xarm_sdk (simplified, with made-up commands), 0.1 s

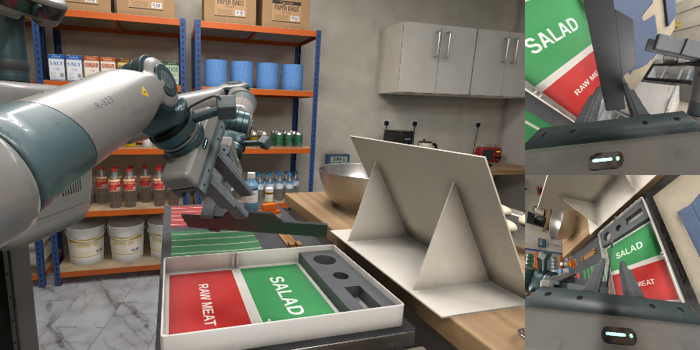R 516 -20 230, 34 65 -68, -1 -72 -70, 34. L 435 58 166, 0 -70 -72, -1 -72 70, 49. Base. Camera 654 -593 387, -17 97 -18, 98 18 3
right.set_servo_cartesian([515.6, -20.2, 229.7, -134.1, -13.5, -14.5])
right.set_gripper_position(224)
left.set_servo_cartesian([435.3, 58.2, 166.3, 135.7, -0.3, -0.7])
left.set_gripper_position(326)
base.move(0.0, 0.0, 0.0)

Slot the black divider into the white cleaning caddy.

right.set_servo_cartesian([515.8, -16.4, 230.0, -133.5, -13.9, -14.3])
left.set_servo_cartesian([434.9, 54.8, 168.1, 135.1, -0.1, -0.2])
left.set_gripper_position(239)
base.move(-0.1, 0.2, 0.0)
